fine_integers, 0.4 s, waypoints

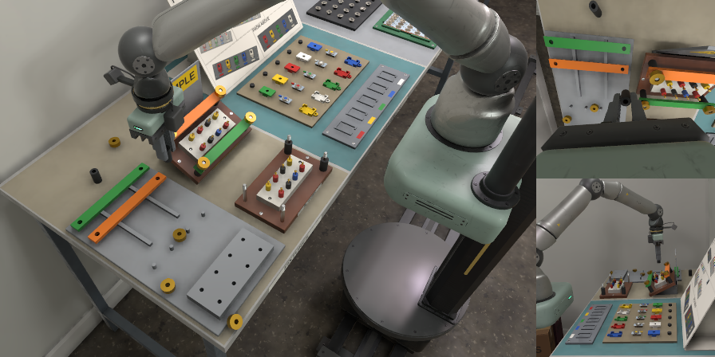R 504 443 124, 1 0 -100, 16 -99 0, 17. Base. Camera 18 841 755, 34 -54 -77, -84 -55 2
50422,44331,12435,31308,2595,150,1688,0,0,0

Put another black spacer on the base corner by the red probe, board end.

35140,42255,12590,31274,2579,28,1301,0,17,-1
